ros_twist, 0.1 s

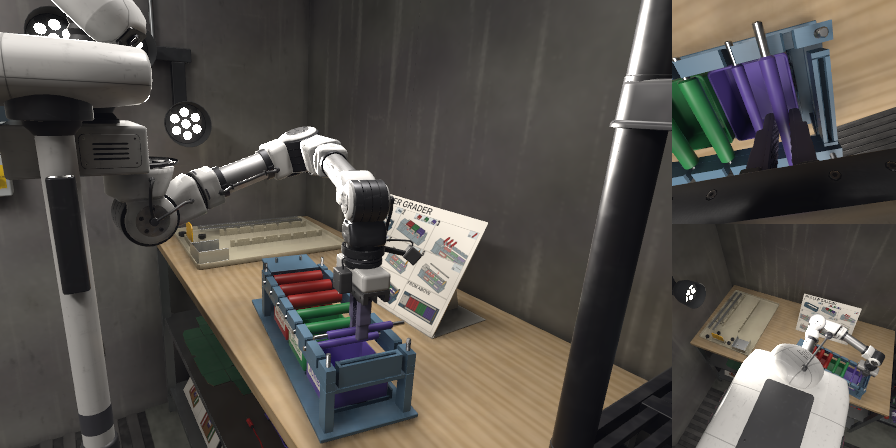R 512 -354 152, 1 0 -100, -17 -99 0, 13. Base. Camera 123 -885 516, 51 82 -27, 85 -52 4

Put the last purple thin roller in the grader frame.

twist: {linear: {x: 0.000, y: 0.000, z: 0.000}, angular: {x: 0.00, y: 0.00, z: 0.00}}
gripper: {position: 0.000}
cmd_vel: {linear: {x: -0.007, y: -0.062}, angular: {z: 0.00}}
